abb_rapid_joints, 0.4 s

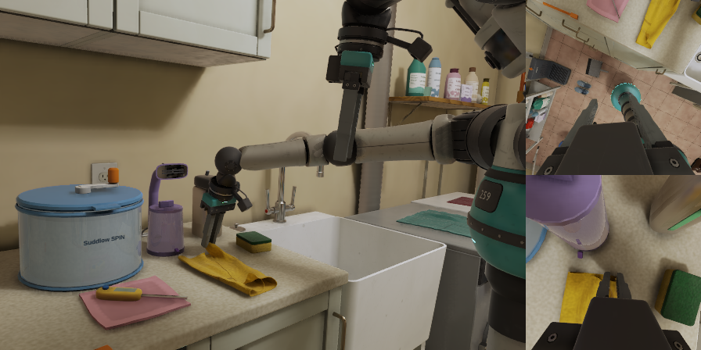R joints 80 38 -88 49 71 -71 57, 583 -359 37, 23 -22 -95, -66 -75 1, 11. L joints 126 30 -90 110 -59 94 -113, 313 35 312, 9 -2 -100, -25 -97 -1, 59. Torso joints 296. Camera 402 639 352, 5 -99 -13, -100 -5 4
T_ROB_R: MoveAbsJ [79.9,37.7,-88.5,49.2,70.7,-70.9,57.0], vmax, fine, tool0;
T_ROB_R: g_MoveTo 11.4;
T_ROB_L: MoveAbsJ [126.3,29.9,-90.0,110.4,-59.0,93.9,-112.7], vmax, fine, tool0;
T_ROB_L: g_MoveTo 59.1;
Set_torso [296.5];

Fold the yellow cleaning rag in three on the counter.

T_ROB_R: MoveAbsJ [79.3,31.9,-89.4,45.5,66.4,-68.2,61.0], vmax, fine, tool0;
T_ROB_R: g_MoveTo 9.7;
